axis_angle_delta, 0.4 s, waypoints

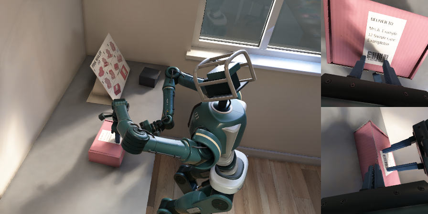R 408 156 916, 68 62 -39, 44 8 89, 3. L 459 188 938, 0 0 -100, 22 -98 0, 44. Base. Camera -67 1112 2031, 26 -73 -64, -91 -40 9

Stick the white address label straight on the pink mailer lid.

right position: 0.1 -5.7 4.0; rotation: 0.13 0.63 -0.77 20.2; gripper: 4.0
left position: -1.1 4.1 5.7; rotation: 0.63 0.47 0.62 0.3; gripper: 6.1
base: 0.0 0.0 0.0
